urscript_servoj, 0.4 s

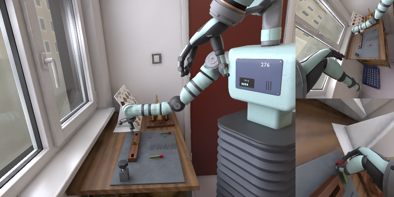R joints 35 24 39 49 -3 -102 95, 410 -604 25, -19 11 -98, -19 -98 -7, 0, tips 23 29 104, 19 53 105, 5 29 64. L joints 102 68 -68 91 147 -85 4, 479 139 494, 0 0 -100, -34 94 0, 81, tips 13 10 103, 18 -89 104, 3 -90 105. Torso joints 317. Base. Camera 772 461 557, -40 -88 -27, -90 43 -8
servoj([0.6043, 0.4240, 0.6880, 0.8630, -0.0582, -1.7767, 1.6559]) # right
rq_move(255) # right
set_thumb([0.023, 0.029, 0.104]) # right
set_index([0.019, 0.053, 0.105]) # right
set_middle([0.005, 0.029, 0.064]) # right
servoj([1.7798, 1.1860, -1.1813, 1.5956, 2.5715, -1.4828, 0.0661]) # left
rq_move(0) # left
set_thumb([0.013, 0.010, 0.103]) # left
set_index([0.018, -0.089, 0.104]) # left
set_middle([0.003, -0.090, 0.105]) # left
set_torso([0.317])
set_base([0.000, 0.000, 0.0000])

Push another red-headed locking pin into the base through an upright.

servoj([0.5947, 0.4067, 0.7089, 0.9423, -0.0464, -1.8327, 1.6338]) # right
rq_move(254) # right
set_thumb([0.024, 0.039, 0.101]) # right
set_index([0.018, 0.046, 0.103]) # right
servoj([1.7797, 1.1868, -1.1811, 1.5964, 2.5717, -1.4826, 0.0661]) # left
set_base([0.000, 0.000, 0.0003])
